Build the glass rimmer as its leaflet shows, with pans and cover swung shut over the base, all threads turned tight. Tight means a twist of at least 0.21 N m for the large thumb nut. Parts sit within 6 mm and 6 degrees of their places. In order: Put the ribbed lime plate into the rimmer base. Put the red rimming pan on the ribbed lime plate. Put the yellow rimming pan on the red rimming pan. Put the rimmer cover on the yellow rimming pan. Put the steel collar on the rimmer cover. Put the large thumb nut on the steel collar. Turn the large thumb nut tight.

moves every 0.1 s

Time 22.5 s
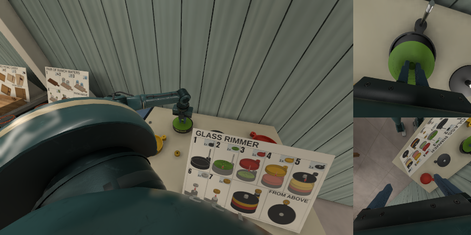C541 R596522288500600500435500576110e583482216 L512630386505598519597500475016e442569343 E550541

L501502507
L502505512
L503505511
L502504507
L501507504
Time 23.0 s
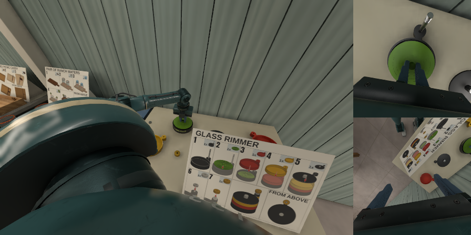C541 R596522288500600500435500576110e583482216 L513632390505598519597500475016e445571343 E550541

L500511501
L500512500
L500510500
L499508500
L499506500500500500515
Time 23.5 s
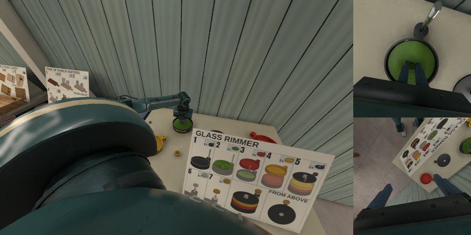C541 R596522288500600500435500576110e583482216 L513638391505598519597500475016e446573343 E550541

L500503500
hold
hold
hold
hold
L500490500
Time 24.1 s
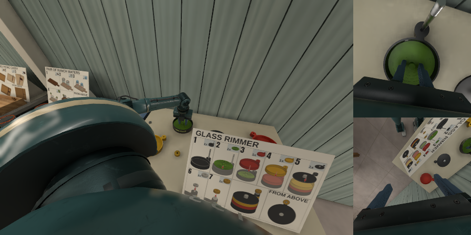C541 R596522288500600500435500576110e583482216 L513639391505598519597500475031e446573343 E550541

L500479500501498500512
L500469503502486500500
L499466507504473500500
L498470513505468500500
L496476516504469501500
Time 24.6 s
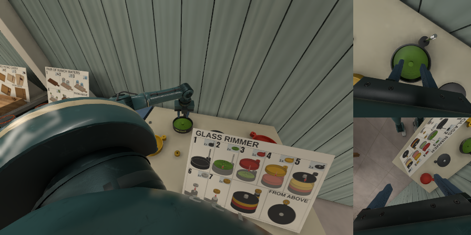C541 R596522288500600500435500576110e583482216 L513624394498597524600500508043e448570344 E550541

L495484517503477501500
L496491515502485501500
L498497508501492500500
L499499503
hold
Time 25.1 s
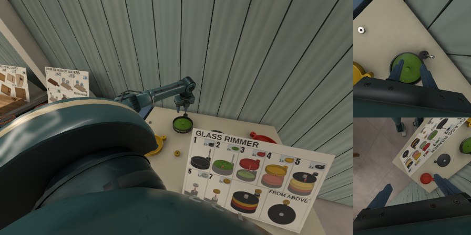C541 R596522288500600500435500576110e583482216 L511619400491596525594500534043e452570346 E550541

hold
Le499494502
Le497486505
Le497482506
Le498483505
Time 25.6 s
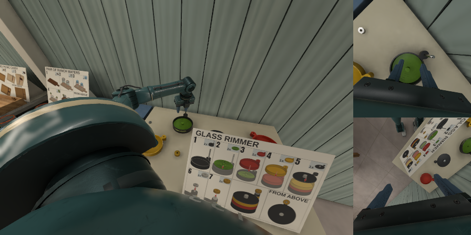C541 R596522288500600500435500576110e583482216 L511619400491596525594500533043e451565347 E550541

L500499501e499482505
Le499484504
Le498484503
Le499484503
Le501486503
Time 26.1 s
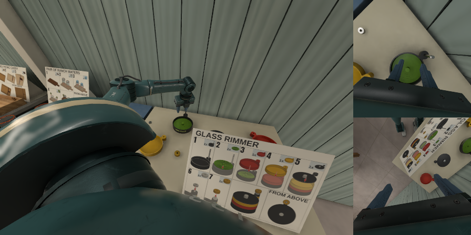C541 R596522288500600500435500576110e583482216 L511619400491596525594500533043e451556349 E550541

Le502486503
Le501487502
L500499501e502487502
Le502484502
Le503485502
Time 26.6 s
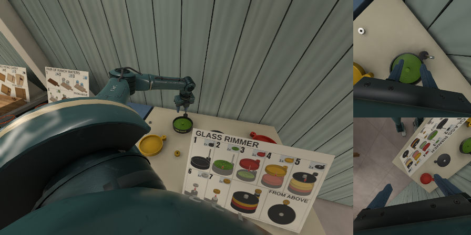C541 R596522288500600500435500576110e583482216 L511619400491596525594500533043e452548351 E550541

hold
hold
hold
hold
B500500498
B501499490
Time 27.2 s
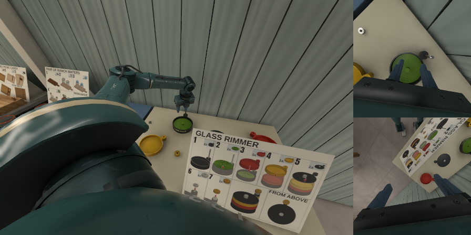C541 R596522288500600500435500576110e583482216 L511619400491596525594500533043e453546351 E550541

B503499477
B504498464
B505497452
B506496442
B507496435
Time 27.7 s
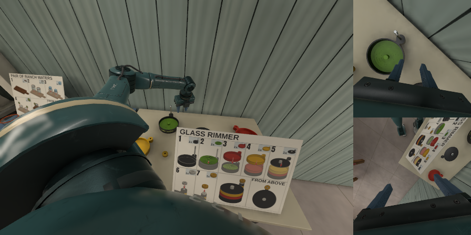C541 R596522288500600500435500576110e583482216 L511619400491596525594500533043e453546351 E550541

B507496430
L500500500501500500500 B508496426
B508496426
B508495429
B507496434
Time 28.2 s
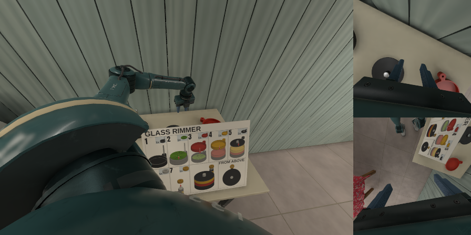C541 R596522288500600500435500576110e583482216 L511619400491596526594500533043e452546351 E550541

B506496441
B505497451
B504498463
B503499474
B501499487
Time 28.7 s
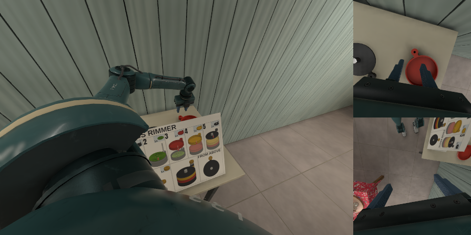C541 R596522288500600500435500576110e583482216 L511619400491596526594500533043e452546351 E550541

hold
hold
hold
hold
L500500500
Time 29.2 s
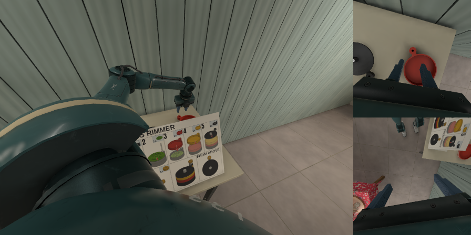C541 R596522288500600500435500576110e583482216 L511619400491596526594500533043e452546351 E550541

hold
hold
hold
L499503503500496500500
L497507506501490501500
L496512511502482502500
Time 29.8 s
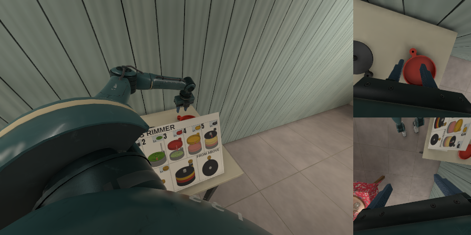C541 R596522288500600500435500576110e583482216 L511620401489596525592500540043e454547351 E550541

L496516514504475502500
L497518513504471502500
L497519511503472502500
L498516507503480502500
L498511504502487502500
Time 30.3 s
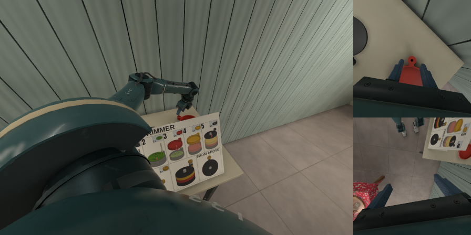C541 R596522288500600500435500576110e583482216 L509630407474594521564500577043e467553352 E550541

L498505502
hold
L500500500
L500500500500500500500
L500501500
L498507502
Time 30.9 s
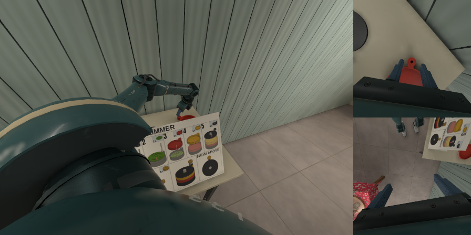C541 R596522288500600500435500576110e583482216 L508631408472594520560500580043e470554351 E550541

L496514504
L496521503
L498524502
L499520500
L500512500
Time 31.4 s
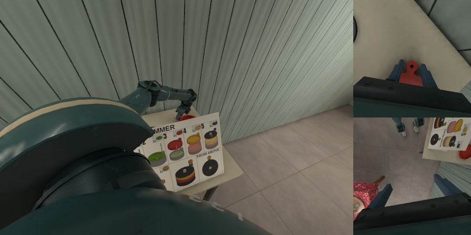C541 R596522288500600500435500576110e583482216 L507642409472594520559501580043e473560350 E550541

L500504500
hold
L500500500
L500500500500500500460
L500500500500500500460
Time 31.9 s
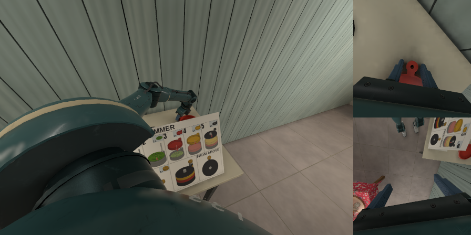C541 R596522288500600500435500576110e583482216 L507643409472594520560500580039e474561350 E550541

L500500500500500500460
L500500500500500500465
hold
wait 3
L500495500
L501488500500502500500e495489503
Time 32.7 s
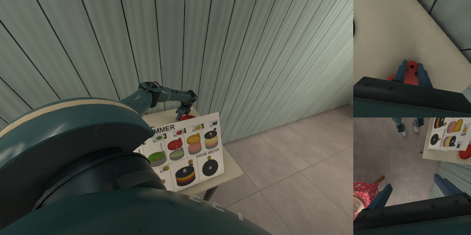C541 R596522288500600500435500576110e583482216 L507642409472594520560500580027e473560350 E550541

L508479497500508499500
L517472494500516499500
L529468489499526500500
L539468486499533500500
L543470485499537500500
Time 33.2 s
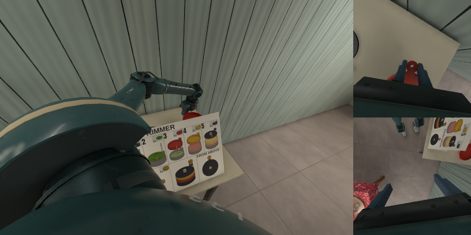C541 R596522288500600500435500576110e583482216 L519627404482594529585500552027e468551352 E550541

L544472485499539500500
L543474483499540500500e501487501
L542476478499540500500e502488501
L542481472499538500500e502491500
L539487469499534500500e505495500
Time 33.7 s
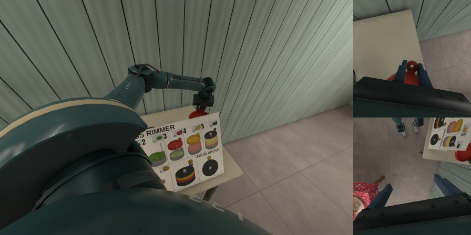C541 R596522288500600500435500576110e583482216 L542614393506594534598501481027e469545352 E550541

L531492474499526500500
L519497483499515500500
L509499492499507499500
hold
L500500500500500500500
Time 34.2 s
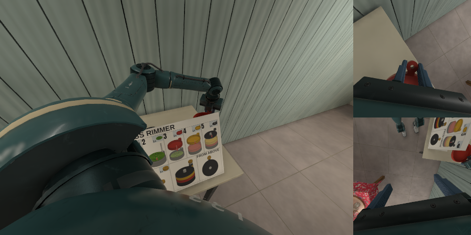C541 R596522288500600500435500576110e583482216 L551612385516594530589500455027e471545352 E550541

hold
B500500501
B499501509
B498502523
B497503540
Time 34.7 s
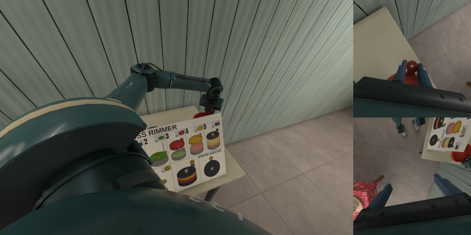C541 R596522288500600500435500576110e583482216 L551612385515594531589500455027e470545353 E550541

B495504552
B494505562
B494506567
B494506567
L500500500 B494505562
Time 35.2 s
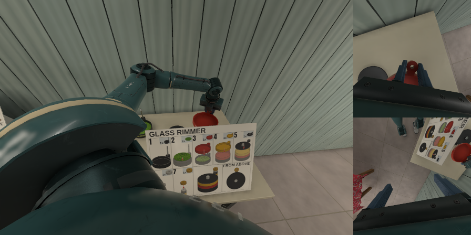C541 R596522288500600500435500576110e583482216 L551612385516594531589500455027e471545352 E550541

B495504552
B496503541
B498502525
B500501512
B501502511
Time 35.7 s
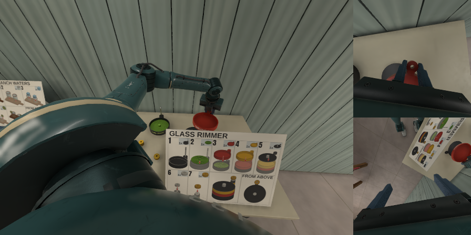C541 R596522288500600500435500576110e583482216 L551612385516594531589500455027e471545352 E550541

B501504524
B500506541
B500508554
B501510563
B502511567
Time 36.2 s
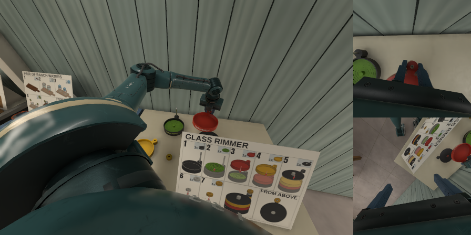C541 R596522288500600500435500576110e583482216 L551612385516594531589500455027e471545352 E550541

B501511567
B501509561
B501508552
B501506539
B500504524
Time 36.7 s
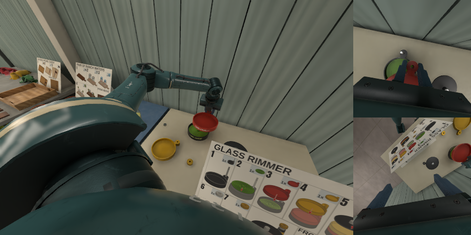C541 R596522288500600500435500576110e583482216 L551612385516594531589500455027e471545352 E550541

hold
hold
hold
hold
hold
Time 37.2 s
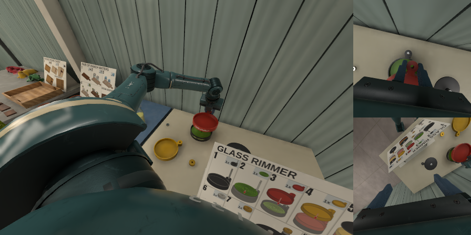C541 R596522288500600500435500576110e583482216 L551612385515594531589500455027e471545352 E550541

hold
hold
L497499502
L494499505
L491499506
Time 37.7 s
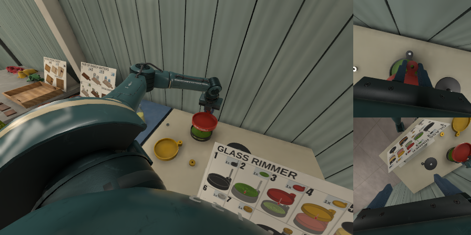C541 R596522288500600500435500576110e583482216 L550611386516594531589500455027e470545352 E550541

L490500506
L494500504
L498500501
hold
hold
L505502508499499500500
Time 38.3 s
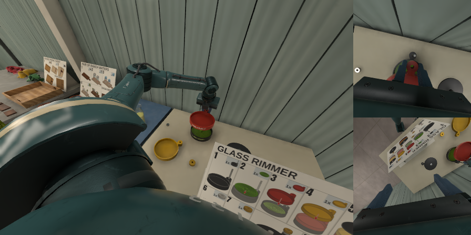C541 R596522288500600500435500576110e583482216 L547612387516594531589500455027e467545352 E550541

L510504515
L511504513
L507502509
L503502504
L500504501
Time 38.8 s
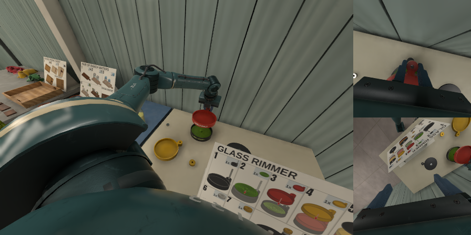C541 R596522288500600500435500576110e583482216 L551613393515594530590500456027e474547352 E550541

L500506500
L500507500
hold
hold
hold
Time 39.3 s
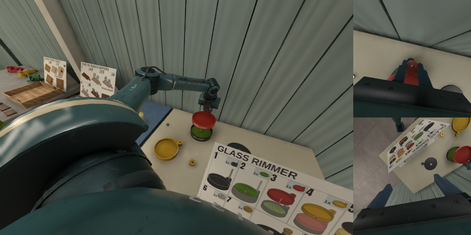C541 R596522288500600500435500576110e583482216 L551616393515594530590500456027e474548352 E550541

L500510500
L500522500
L499530499
L499531500
L500527500
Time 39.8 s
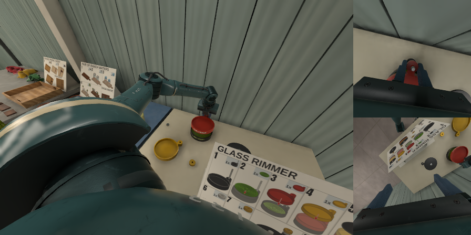C541 R596522288500600500435500576110e583482216 L551627393515594530590500456027e476553351 E550541

L500522499e507507498
L499514499
L500507500501500500514
hold
hold
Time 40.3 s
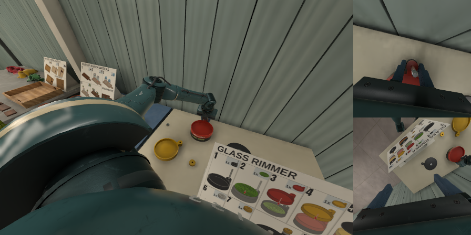C541 R596522288500600500435500576110e583482216 L552635393516594531590500456037e478556351 E550541

hold
hold
hold
L500492500
L500482500
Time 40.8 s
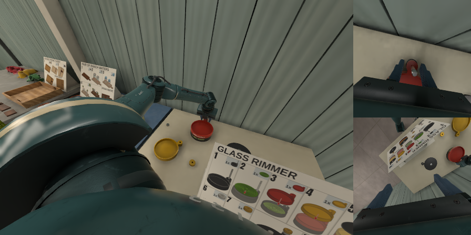C541 R596522288500600500435500576110e583482216 L551632393515594531590500456041e478555351 E550541

L500467500
L500457499499500501503
L499460499
L497472496500501500500
L489484486500503500500
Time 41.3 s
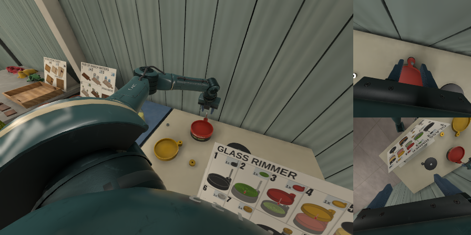C541 R596522288500600500435500576110e583482216 L550614392516594531589500454044e473547352 E550541

L479494473500507500500
L470504463500511500500e459493499
L465510458499514500500e453496495
L462517458499517500500
L459522461499520500500
